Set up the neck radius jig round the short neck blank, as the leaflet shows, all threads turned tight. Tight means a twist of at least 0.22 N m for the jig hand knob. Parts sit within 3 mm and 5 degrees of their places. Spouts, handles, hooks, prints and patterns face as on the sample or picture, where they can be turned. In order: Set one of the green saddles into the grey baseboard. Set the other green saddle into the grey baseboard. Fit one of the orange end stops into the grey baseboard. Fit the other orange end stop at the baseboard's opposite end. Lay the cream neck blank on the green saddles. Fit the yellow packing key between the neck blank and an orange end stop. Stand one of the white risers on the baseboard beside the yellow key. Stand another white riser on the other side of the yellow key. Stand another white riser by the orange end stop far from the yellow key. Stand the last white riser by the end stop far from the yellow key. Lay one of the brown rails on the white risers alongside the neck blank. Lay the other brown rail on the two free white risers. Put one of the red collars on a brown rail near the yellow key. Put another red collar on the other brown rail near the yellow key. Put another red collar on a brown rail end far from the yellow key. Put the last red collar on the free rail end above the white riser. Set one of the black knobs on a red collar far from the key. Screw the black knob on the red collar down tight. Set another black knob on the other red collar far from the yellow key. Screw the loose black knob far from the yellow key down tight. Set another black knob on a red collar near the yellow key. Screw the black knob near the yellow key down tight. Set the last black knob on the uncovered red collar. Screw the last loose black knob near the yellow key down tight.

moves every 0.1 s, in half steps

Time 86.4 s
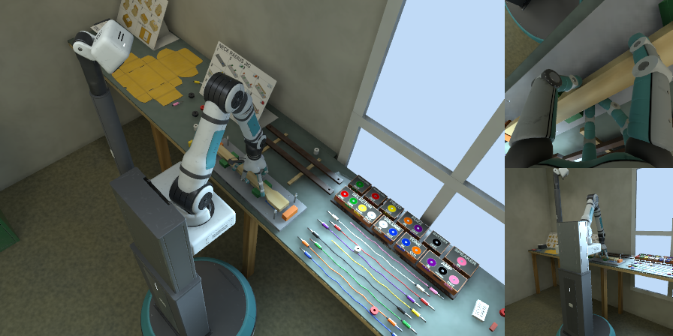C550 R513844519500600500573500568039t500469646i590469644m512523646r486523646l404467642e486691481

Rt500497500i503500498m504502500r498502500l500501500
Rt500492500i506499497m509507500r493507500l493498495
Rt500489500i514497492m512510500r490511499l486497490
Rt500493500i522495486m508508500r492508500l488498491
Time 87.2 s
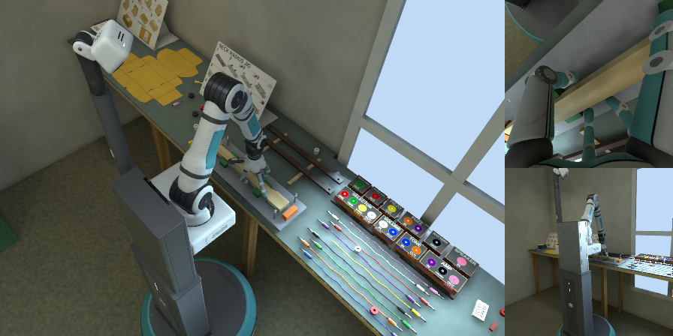C550 R513844519500600500573500568062t500461647i612463630m523532646r477532646l391464633e486691481

R499496496i501500499l496499496
R500480498l496499496
R500458498l496499496
R499432496
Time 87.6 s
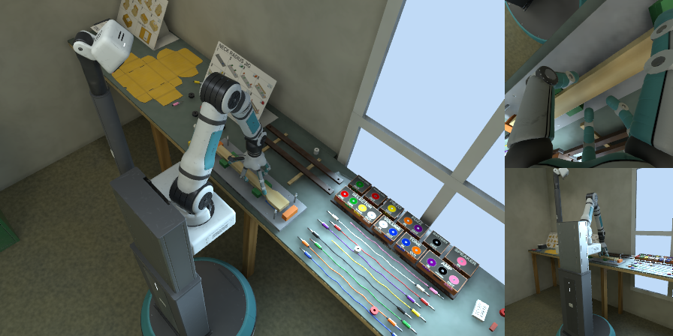C550 R513838519500600500573500568062t500461647i612463629m523532647r477532646l391465633e484689477

R496416501
R473422519500498500500
R446442538500496500500
R428466554500496500500
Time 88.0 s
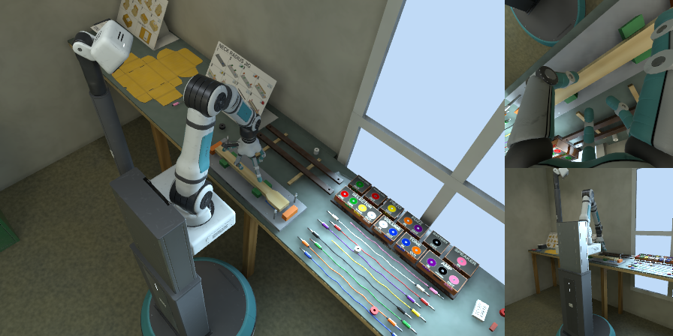C550 R505823525501600500572499569062t500461647i613463629m523532647r477532646l392465633e474682467

R419484559500496500500
R418494562500496500500
R419498559500494502500
R419498559502494502500
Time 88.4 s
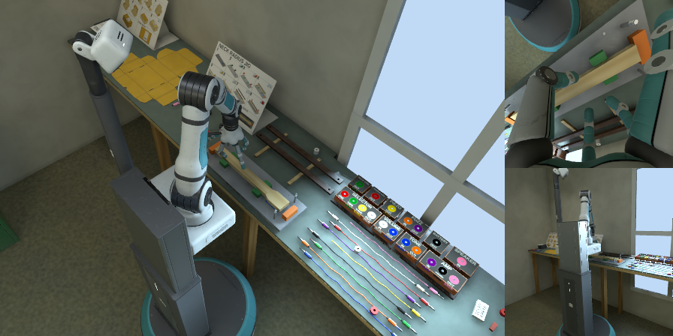C550 R487822539501600500569500572062t500461647i613463629m523532647r477532646l392465633e468683472

R420498561502494502500
R417500560502494500500
R417500560502496500500
R417498560502496502500
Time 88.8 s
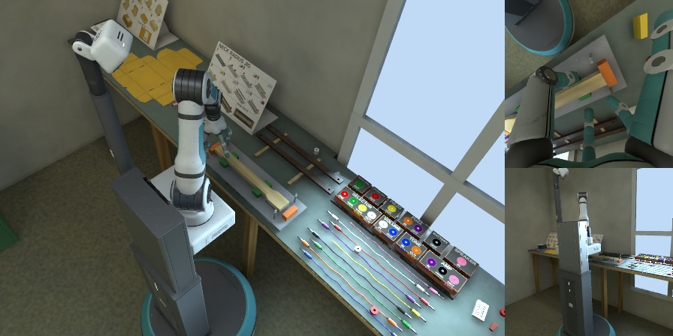C550 R468822554502600500567498574062t500461647i613463629m523532647r477532646l392465633e463686480

R420498561500494502500
R419498559
R419498559502496502500
R423498557502496502500
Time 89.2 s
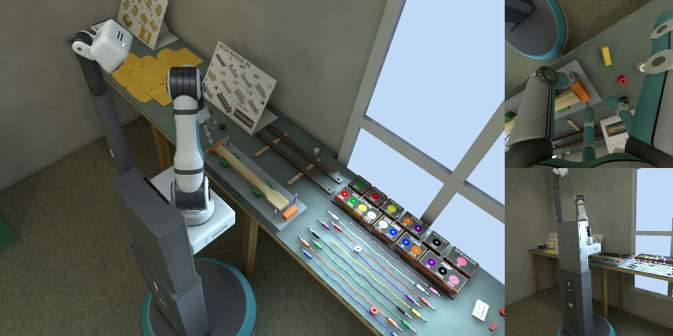C550 R452822566502600500564499577062t500461647i613463629m523532647r477532646l392465633e456691489

R430498551502496500500
R446498540
R464498525
R484498511
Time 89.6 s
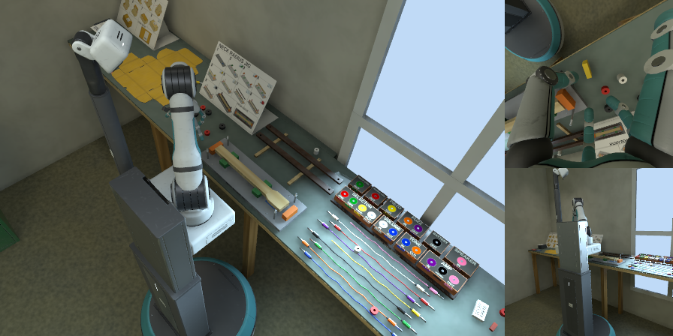C550 R440822576502600501563498578062t500461647i613463629m523532647r477532646l392465633e451696496

hold
R500498498
hold
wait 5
R501498496
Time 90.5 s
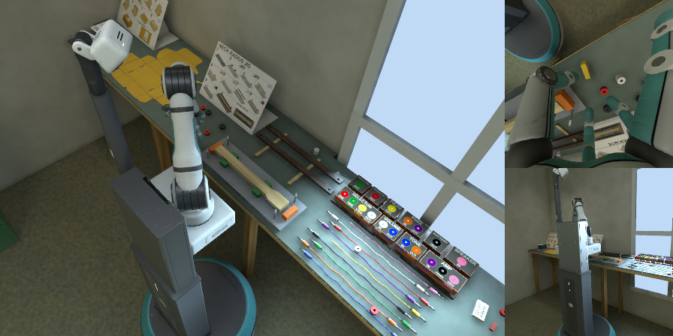C550 R439822576502600501563498578062t500461647i613463629m523532647r477532646l392465633e451696496

hold
hold
hold
R501516496503500504500t500503500m498497500r501498501
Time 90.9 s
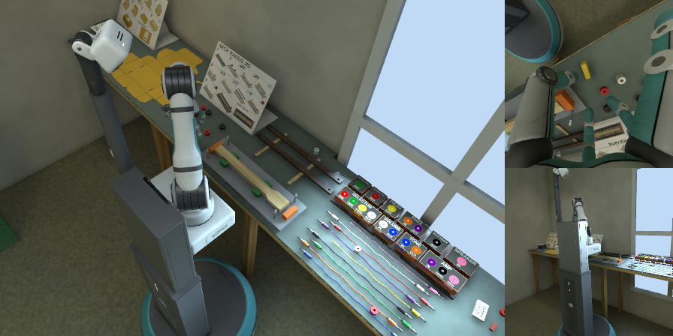C550 R439822576501600502563498578062t500461647i613463629m523532647r477532646l392465633e451696496

R501536496507500505500t500504499m498497499r501498500
R503556495514500508500t500510497i497501503m495493497r504494498l498499498
R501566496518500511500t500501500i501500500m499499500r501498500l496498496
R501558496514502508500
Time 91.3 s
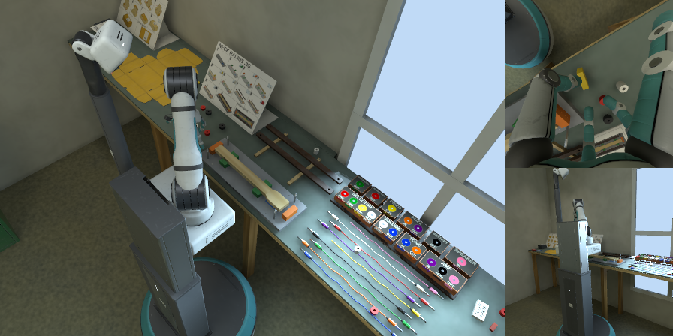C550 R440835576495599511563494577051t500467646i612464630m520528646r480528646l392465633e452698499

R501540496507502505500l496499496
R499520496l496499496
Rt500499500
hold
hold
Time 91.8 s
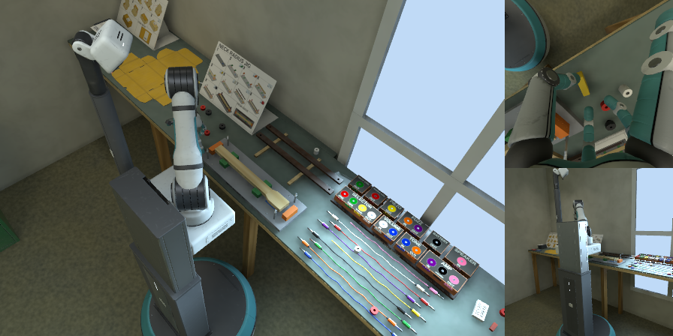C550 R439839576494599513564494577055t500464647i613463629m521529647r479529647l391465633e452700501

hold
R500516500
R498532500
R498536498
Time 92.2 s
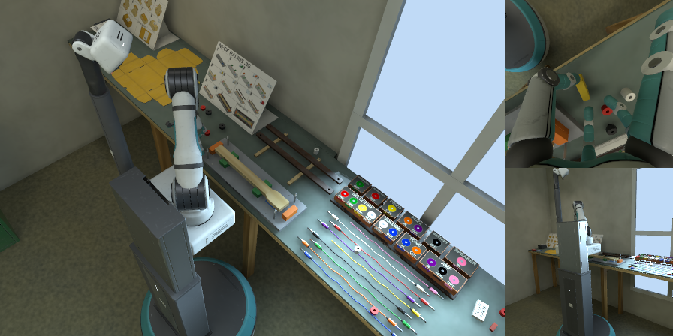C550 R439843576494599513564494577055t500464647i613463629m521529647r479529647l391465633e451702503

R500530498
R502516498
hold
hold
hold
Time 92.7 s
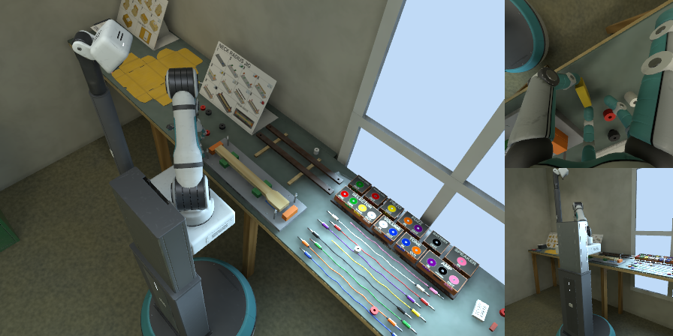C550 R439847576494599513564494577055t500464647i613463629m521529647r479529647l391465633e451705506

hold
Rt500504500m498497500r502497500
Rt500505500m497495500r503496500
Rt500505500r503496500
Rt500505500m497495500r503496500
